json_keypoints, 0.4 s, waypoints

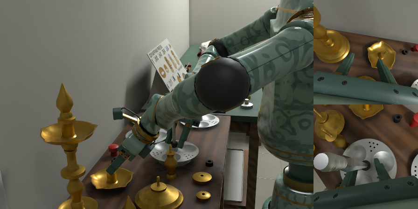R 416 26 67, 27 46 -85, 86 -52 0, 44. L 521 285 116, 64 -4 -77, -7 -100 0, 60. Base. Camera 186 1117 593, 24 -91 -33, -97 -24 -4
{"right": {"points": [382.9, -28.9, 168.2, 388.1, 42.4, 66.6, 442.9, 9.3, 66.5]}, "left": {"points": [444.1, 289.9, 208.5, 517.9, 244.5, 116.3, 523.6, 324.6, 116.4]}, "base": [0.0, 0.0, 0.000]}

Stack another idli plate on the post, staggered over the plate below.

{"right": {"points": [383.4, -28.7, 170.0, 388.6, 42.6, 68.5, 443.4, 9.5, 68.3]}, "left": {"points": [444.0, 289.8, 208.5, 517.8, 244.4, 116.3, 523.6, 324.6, 116.4]}, "base": [-0.1, -0.1, 0.000]}
